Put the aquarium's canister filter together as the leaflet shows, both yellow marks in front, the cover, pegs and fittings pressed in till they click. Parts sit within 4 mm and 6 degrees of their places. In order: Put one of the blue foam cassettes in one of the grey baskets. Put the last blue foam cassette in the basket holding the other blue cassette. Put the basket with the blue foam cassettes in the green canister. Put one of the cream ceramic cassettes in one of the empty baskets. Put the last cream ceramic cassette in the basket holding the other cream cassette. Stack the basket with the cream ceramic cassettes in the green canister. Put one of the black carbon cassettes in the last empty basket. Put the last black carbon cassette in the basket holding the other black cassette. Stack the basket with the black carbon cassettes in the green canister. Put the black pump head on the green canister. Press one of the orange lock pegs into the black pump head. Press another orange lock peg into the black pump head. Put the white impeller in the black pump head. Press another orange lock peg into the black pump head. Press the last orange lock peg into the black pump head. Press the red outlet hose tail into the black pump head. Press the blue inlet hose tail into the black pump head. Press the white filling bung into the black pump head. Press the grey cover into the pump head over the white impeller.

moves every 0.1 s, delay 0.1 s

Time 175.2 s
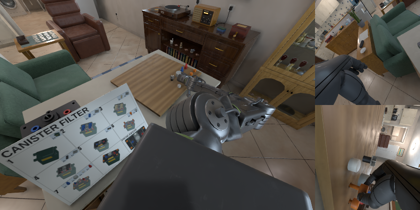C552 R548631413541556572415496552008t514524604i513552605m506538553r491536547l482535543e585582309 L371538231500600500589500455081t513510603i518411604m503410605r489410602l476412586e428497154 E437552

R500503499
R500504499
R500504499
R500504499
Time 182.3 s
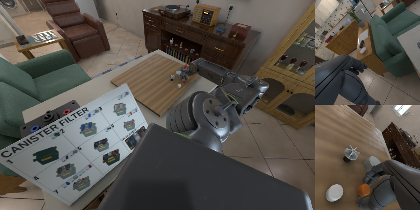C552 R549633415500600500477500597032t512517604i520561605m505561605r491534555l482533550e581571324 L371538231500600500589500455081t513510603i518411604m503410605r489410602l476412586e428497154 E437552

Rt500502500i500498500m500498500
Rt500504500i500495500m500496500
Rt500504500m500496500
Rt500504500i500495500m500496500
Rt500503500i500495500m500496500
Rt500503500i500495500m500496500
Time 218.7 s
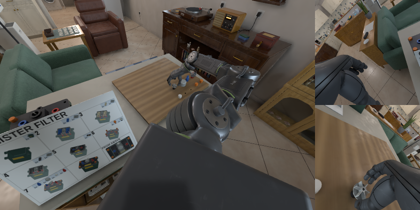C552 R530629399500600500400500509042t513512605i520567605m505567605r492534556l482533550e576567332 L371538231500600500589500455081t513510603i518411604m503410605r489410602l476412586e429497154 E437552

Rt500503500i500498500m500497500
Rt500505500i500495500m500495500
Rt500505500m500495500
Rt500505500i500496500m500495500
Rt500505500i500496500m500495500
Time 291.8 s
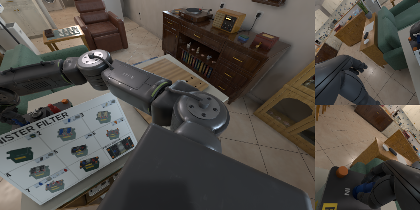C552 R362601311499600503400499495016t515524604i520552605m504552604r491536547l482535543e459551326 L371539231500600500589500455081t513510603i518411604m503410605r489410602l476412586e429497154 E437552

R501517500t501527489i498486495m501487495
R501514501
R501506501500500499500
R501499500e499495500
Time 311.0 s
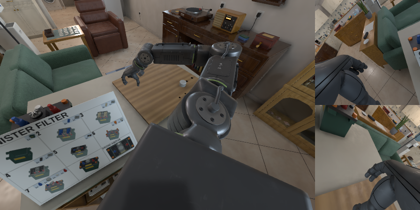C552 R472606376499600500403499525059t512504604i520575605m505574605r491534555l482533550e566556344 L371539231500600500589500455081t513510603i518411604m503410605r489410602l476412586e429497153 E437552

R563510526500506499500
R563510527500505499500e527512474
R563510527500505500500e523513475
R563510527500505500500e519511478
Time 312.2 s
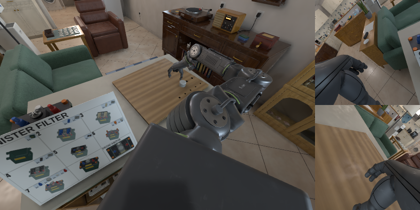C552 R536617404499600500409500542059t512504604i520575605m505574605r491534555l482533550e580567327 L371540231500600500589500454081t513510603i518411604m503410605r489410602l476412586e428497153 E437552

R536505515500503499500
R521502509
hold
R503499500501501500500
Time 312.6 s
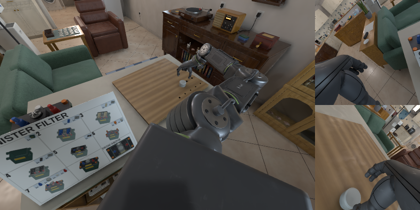C552 R547619409500600499411500545059t512504604i520575605m505574605r491534555l482533550e579567329 L371540231500600500589500455081t513510603i518411604m503410605r489410602l476412586e428497153 E437552

hold
hold
hold
hold
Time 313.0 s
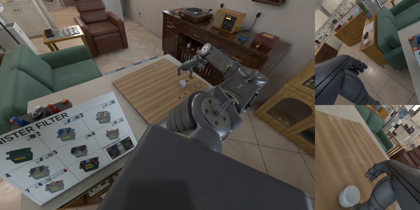C552 R547619410500600500411500546059t512504604i520575605m505574605r491534555l482533550e579567329 L371540231500600500589500455081t513510603i518411604m503410605r489410602l476412586e428497153 E437552

hold
R499499498
hold
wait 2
R500509498
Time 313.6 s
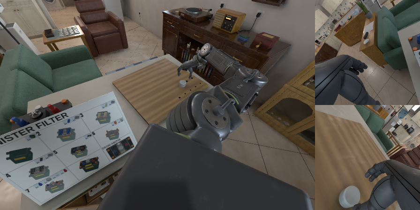C552 R547619409500600500411500546059t512504604i520575605m505574605r491534555l482533550e579567328 L371540231500600500589500455081t513510603i518411604m503410605r489410602l476412586e428497153 E437552

R500520498
R500530498
R501534499
R500530499
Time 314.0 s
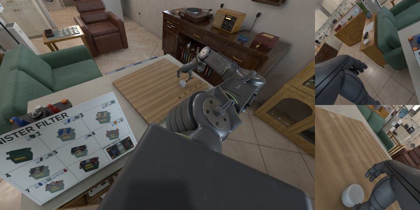C552 R547626409500600500411500546059t512504604i520575605m505574605r491534555l482533550e578570329 L371540231500600500589500455081t513510603i518411604m503410605r489410602l476412586e428497153 E437552

R500523499
R500513498
hold
hold
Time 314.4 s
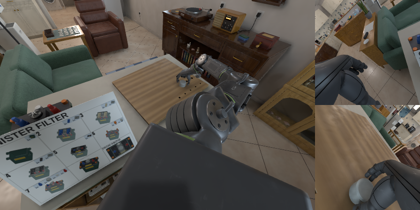C552 R547634409500600500411500546059t512504604i520575605m505574605r491534555l482533550e576573330 L371540231500600500589500455081t513510603i518411604m503410605r489410602l476412586e428497153 E437552

hold
hold
Rt500507500i500494500m500495500
hold
Ri500494500m500495500
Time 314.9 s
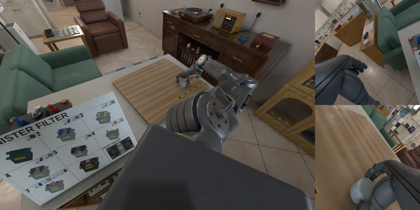C552 R547634409500600500411500546050t512508604i520571605m505571605r491534555l482533550e576573330 L371540231500600500589500455081t513510603i518411604m503410605r489410602l476412586e428497153 E437552

Rt500505500i500494500m500495500
Rt500504500i500495500m500495500
Rt500504500i500495500m500495500
Rt501505500i500498500m500498499
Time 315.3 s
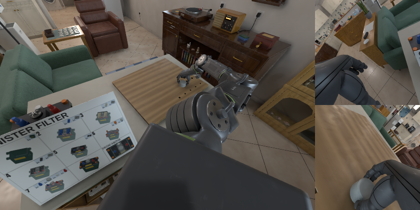C552 R547634409500600500411500546043t512511604i520565605m505566606r491534555l482533550e576573330 L371540231500600500589500455081t513510603i518411604m503410605r489410602l476412586e428497153 E437552

Rt501517498i499493499m500493498r500500498l500500498
Rt502528493i499488498m500488496l501500498
Rt503530492i498486497m500486496r500500498
R501495499t503530492i498484497m500484496r500500498l501501498
R500487499500499500500r500500498
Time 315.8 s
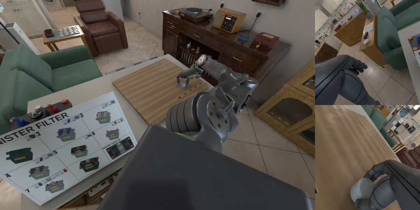C552 R547634409500600500411500546040t512514604i520565605m505566605r491534553l482533548e576573330 L371540231500600500589500455081t513510603i518411604m503410605r489410602l476412586e428497153 E437552

R494478495500498500500r500500498l500500498
R482471489500497500500t503530491r500500498l500500498
R468469481500496500500
R455471475500496500500t503531491r500500498l500501498
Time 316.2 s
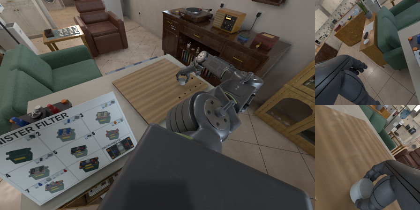C552 R542626407500600500410500543040t512513604i520565605m505566605r491534550l482533545e579569328 L371540231500600500589500455081t513510603i518411604m503410605r489410602l476412586e428497153 E437552

R447475471500495500500
R443479468500495500500r500501498l500501498e505492497
R441482467500495501500
R440482466500495501500
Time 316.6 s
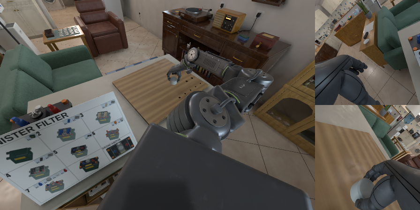C552 R523618397501600501408500538040t512513604i520565605m505566605r492535548l482534543e582565326 L371540231500600500589500455081t513510603i518411604m503410605r489410602l476412586e428497153 E437552

R440482466500495501500
R440483466499494501500r500501499e491491514
R440483467499494501500e488491517
R440483467499494501500e484492520
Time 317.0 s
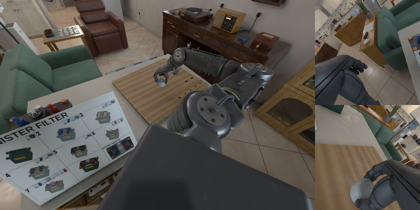C552 R503612386500600500405500532040t512513604i520565605m505566605r492536547l482535543e579561330 L371539231500600500589500455081t513510603i518411604m503410605r489410602l476412586e428497154 E437552

R441483467500495501500e481491522
R441483467500495501500e476490525
R441483467500495500500e473488527
R441482467500495500500e467488529
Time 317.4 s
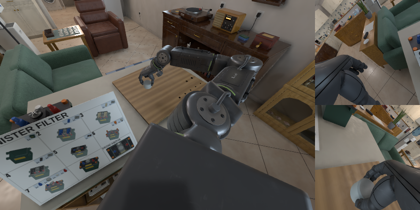C552 R482607375500600500404500527040t512513604i520565605m505566605r492536547l482535543e572558339 L371540231500600500589500455081t513510603i518411604m503410605r489410602l476412586e428497153 E437552

R441482467500495501500
R441482467500495501500
R441483466500495501500
R441483466500495501500
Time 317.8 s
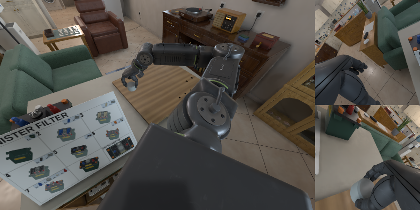C552 R462601364501600500402500521040t512513604i520565605m505566605r492536547l482535543e558553349 L371539231500600500589500455081t513510603i518411604m503410605r489410602l476412586e429497153 E437552

R441483466500494501500
R441483467500494501500
R441483467500495501500
R441483467500495500500e437478511
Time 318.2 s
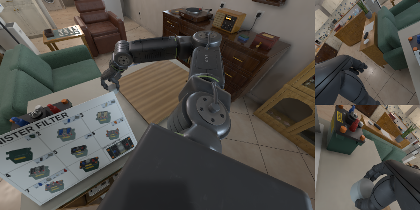C552 R441596354500600500401500515040t512513604i520565605m505566605r492536547l482535543e539546356 L371539231500600500589500455081t513510603i518411604m503410605r489410602l476412586e429497153 E437552

R441483467500495500500e435477506
R442482468500495501500
R442482468500495501500
R441482467500495501500
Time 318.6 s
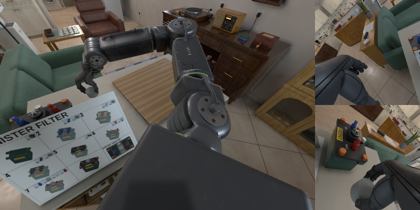C552 R421590343501600500400501509040t512513604i520565605m505566605r492536547l482535543e518539357 L371539231500600500589500455081t513510603i518411604m503410605r489410602l476412586e429497153 E437552

R441483467500495501500
R441483467500495501500e436486482
R441484468500495501500
R441484468501495501500
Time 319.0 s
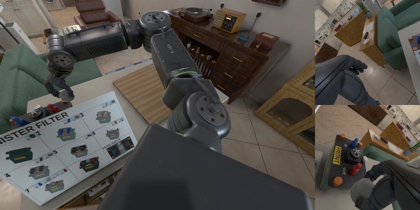C552 R401585332501600500400501503040t512513604i520565605m505566605r492536547l482535543e496534352 L372539230500600500589500455081t513510603i518411604m503410605r489410602l476412586e429497153 E437552

R442489468501495501500
R445495470500495501500
R453503474500496501500
R464511481500497502500
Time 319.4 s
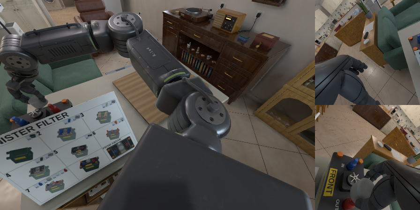C552 R382583321501600500400501497040t512513604i520565605m505566605r492536547l482535543e477535342 L372539230500600500589500455081t513510603i518411604m503410605r489410602l476412586e430497153 E437552

R478512488
R490509495e488504491
hold
hold
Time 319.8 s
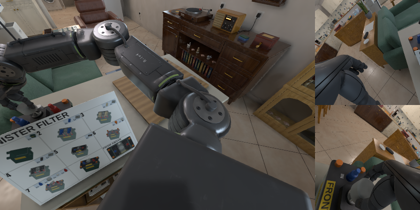C552 R376586318500600500400500495040t512513604i520565605m505566605r492536547l482535543e472536338 L372539230500600500589500455081t513510603i518411604m503410605r489410602l476412586e430497153 E437552

hold
hold
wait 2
R502499501
R503499502
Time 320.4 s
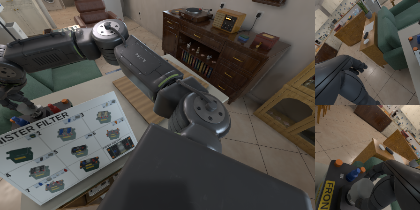C552 R376586318500600500400500495040t512513604i520565605m505566605r492536547l482535543e472536338 L372539230500600500589500455081t513510603i518411604m503410605r489410602l476412586e430497153 E437552

hold
hold
hold
hold
R501505499
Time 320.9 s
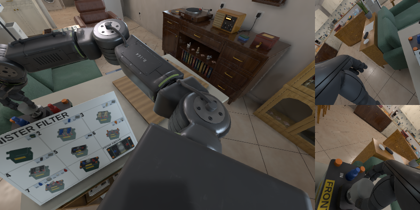C552 R376586319500600500400500495040t512513604i520565605m505566605r492536547l482535543e472536338 L372539230500600500589500455081t513510603i518411604m503410605r489410602l476412586e430497153 E437552

R501510498501499500500
R501514498
R501514499
R501512499
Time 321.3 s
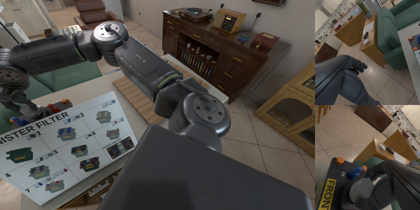C552 R376590318500600501400500495040t512513604i520565605m505566605r492536547l482535543e472538338 L372539230500600500589500455081t513510603i518411604m503410605r489410602l476412586e430497153 E437552

R501509500
R502506500
R502504500
R502503500
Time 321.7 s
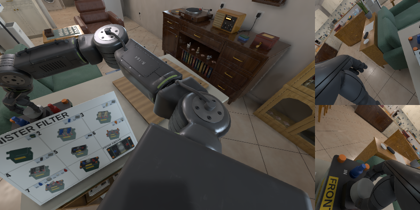C552 R376593318500600501400500495040t512513604i520565605m505566605r492536547l482535543e472540338 L372539230500600500589500455081t513510603i518411604m503410605r489410602l476412586e430497153 E437552

R501503500
R501504500
R501504500
hold
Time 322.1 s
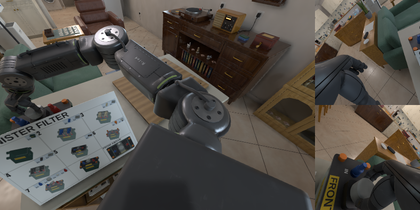C552 R376594318500600501400500495040t512513604i520565605m505566605r492536547l482535543e471540338 L372539230500600500589500455081t513510603i518411604m503410605r489410602l476412586e430497153 E437552

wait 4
R502500499
hold
hold
hold
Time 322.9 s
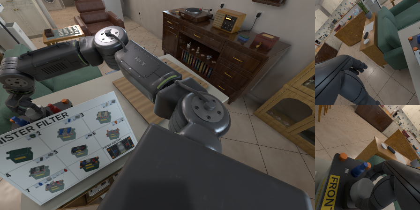C552 R376595318500600501400500495040t512513604i520565605m505566605r492536547l482535543e471540338 L372539230500600500589500455081t513510603i518411604m503410605r489410602l476412586e430497153 E437552

R501502499
R501505500
R501507500
R501510500
R501512500
R501514500
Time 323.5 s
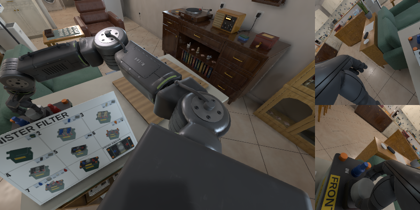C552 R375595319499600501400499495039t512513604i520565605m505566605r492536547l482535543e470541339 L371539231500600500589500455081t513510603i518411604m503410605r489410602l476412586e429497154 E437552

hold
hold
R501505500
R501499500
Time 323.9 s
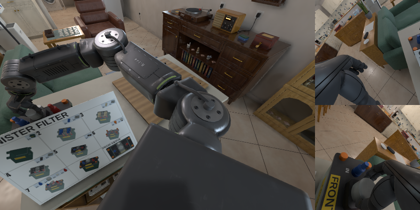C552 R375596319499600501400499495039t512513604i520564605m505565605r492536547l482535543e470542339 L371539231500600500589500455081t513510603i518411604m503410605r489410602l476412586e428497154 E437552

R501498500
R501498500
hold
hold
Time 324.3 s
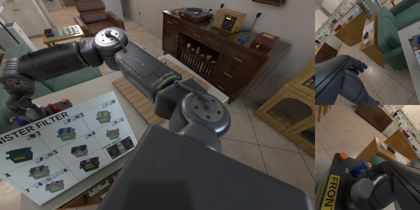C552 R375595318500600501400500495039t513513605i520564605m505565605r492536547l482535543e471541338 L371539231500600500589500455081t513510603i518411604m503410605r489410602l476412586e429497153 E437552

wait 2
Rt501516497i499493499m500492498
R502497500t499500500i500499500m500499500
R502492499t500499500i500501500m500501500e499493498
R502484499t500499500i500502500m500502500
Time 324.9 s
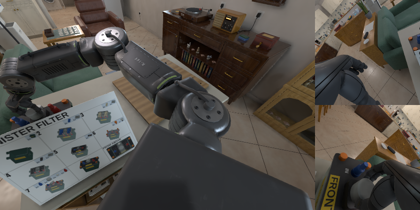C552 R376595318500600501400500495043t512511605i520565605m505567605r492536547l482535543e472541338 L372539230500600500589500455081t513510603i518411604m503410605r489410602l476412586e430497153 E437552

R504473499t500499500i500502500m500502500
R509465500t500498500i500503500m500502500
R524464501t500492500i500508500m500508500r500500501l500500502
R540467503t500491500i500510500m500510500r500498505l500499503
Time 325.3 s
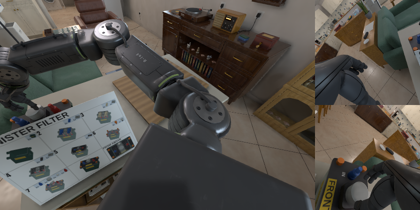C552 R378585318499600501400500495050t512508605i520569605m505570605r492536547l482535543e474535340 L372539230500600500589500455081t513510603i518411604m503410605r489410602l476412586e430497153 E437552

R553473504i500507500m500507500r500499504l501498503
R558478503t500497500m500502500l501499504e548485525
R557484503r500500502l500500503e545489521
R551488502t500501500l500500503
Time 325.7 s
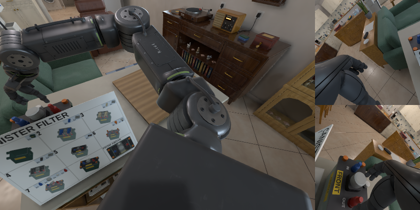C552 R396576319499600501400499495063t512501605i520576605m505577605r492535552l482533548e490530348 L372539230500600500589500454081t513510603i518411604m503410605r489410602l476412586e429497153 E437552

R541491501r500500502
R530493501r500500502
R519496500l500500501
hold
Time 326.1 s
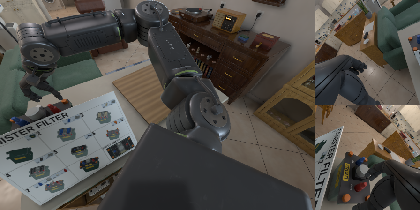C552 R407574320499600501400499495062t512502605i520576605m505577605r492534554l482533550e500529352 L371539230500600500589500454081t513510603i518411604m503410605r489410602l476412586e429497153 E437552

Rr500499501
hold
hold
hold
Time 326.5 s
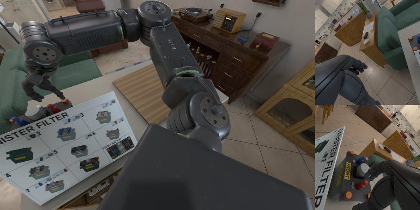C552 R408574320500600501400500495062t512502605i520576605m505577605r492534555l482533550e500529352 L372539230500600500589500455081t513510603i518411604m503410605r489410602l476412586e429497153 E437552

hold
hold
hold
hold
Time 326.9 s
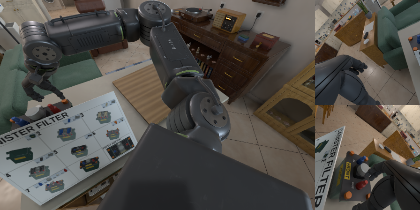C552 R408574320500600501400500495062t512502605i520576605m505577605r492534555l482533550e500529352 L372539230500600500589500455081t513510603i518411604m503410605r489410602l476412586e429497153 E437552

hold
hold
hold
hold
hold
hold
hold
hold
hold
hold
hold
hold
hold
hold
hold
hold
hold
hold
hold
hold
hold
hold
hold
hold
hold
hold
R501499500
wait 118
done
